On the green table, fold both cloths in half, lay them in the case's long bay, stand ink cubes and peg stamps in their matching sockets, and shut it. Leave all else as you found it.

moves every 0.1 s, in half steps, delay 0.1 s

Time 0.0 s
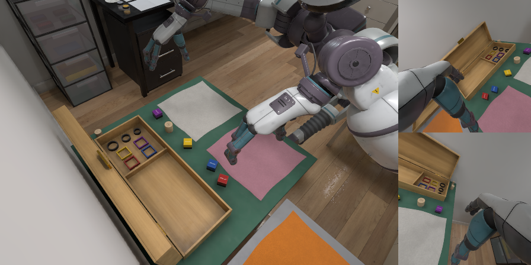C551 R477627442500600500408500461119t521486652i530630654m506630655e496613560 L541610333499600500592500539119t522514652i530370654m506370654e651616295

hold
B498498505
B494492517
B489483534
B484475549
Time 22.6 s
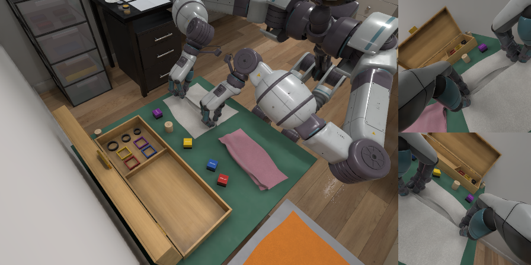C551 R488661435497600500430498429000t521547654i530563655m505564655e486614568 L519661399500600498582501557004t521460654i530435655m506435654e622639339

Rt501512496i499491497m501494498 Li500504499m500504500
L499502499t500493499
R500502500 Lt500492500
R500498500 L500498500i500502500
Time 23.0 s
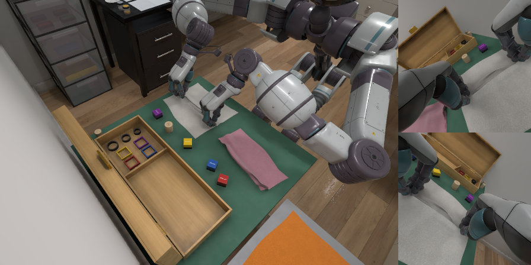C551 R488661435498600500430498429000t520550653i530561654m506560655e486614568 L519661399500600498582501557000t521456654i530438654m506439655e622639339

R500486500 L500488500t500495499i500501500
R500470500e500484500 L497472500t500491497i500505499m500502499
R500452500e500476497 L499452501t501488496i499508497m500504498
R500440500 L499440501t501488496i499507497
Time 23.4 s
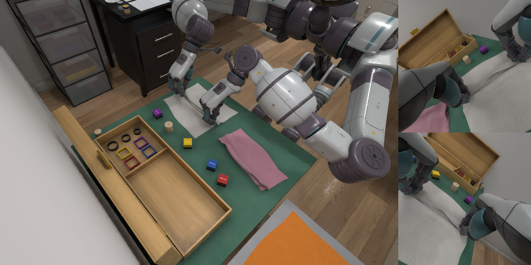C551 R488658435498600500430499429000t520550653i530561655m506560654e486613568 L518657399499600498582501557000t521452654i530439655m506440654e621638339

R501444499 L500444500
R500456497 L500458500e493458496
R499476499t502501500i500502500m500504500 L499476499e499462493
L499488499t501498500i500499500m500495501
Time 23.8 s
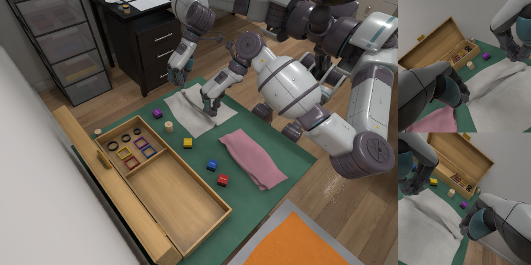C551 R488647435498600500430499429000t520550653i530562655m506560654e486609566 L518647399499600498582502557000t520450653i530438655m505441654e619631338

Rt502502499i500500499
Lm500496500
Rt502503499 Lt501497499i500502499m500499500
Rm500499500 Lt501496499
Lt501498499i500502499
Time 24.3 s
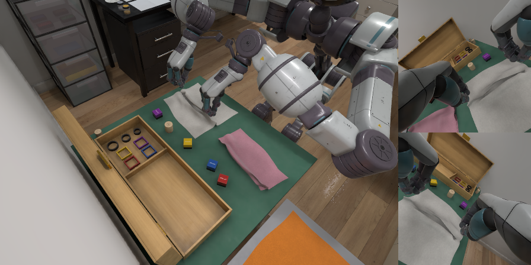C551 R488647435498600500430499429000t520551652i530564655m506564654e486609566 L518646399499600498582502557000t520450653i530435655m505436654e619628338

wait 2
Lt501497499
Rt501502499
hold
Lt501497499i500503499
hold
Rt501502500
hold
R500504500t501500500i500500499m500501500 L500502500t501498500i500501500m500499500
R500514497t501493501i500508501m499509501 L501504501t501507501i500492501m500490501
R499522496t501482501i500514501m500519501 L501506501t501520501i500483501m500485500
R499526496t501479501i500520501m500516500 L501508501t501522500i500479500m501480500
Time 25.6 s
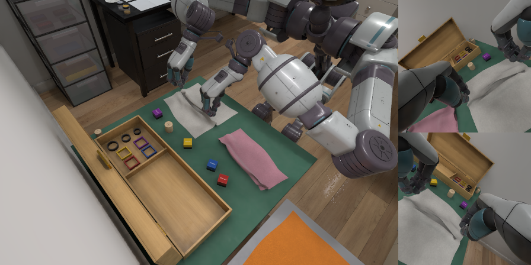C551 R488648435498600500430499429000t520549653i530566654m506565654e486609566 L518647399499600498582502557000t520450653i530434655m505434655e619628338

R499528496i500517500m500516500 L501508501t500519499i500481499m501484499
R499528496e500500500 L501508501i500488499m500487500
R499526496i500504500e500500500 L501508501t500505500
R500524497 L501508501
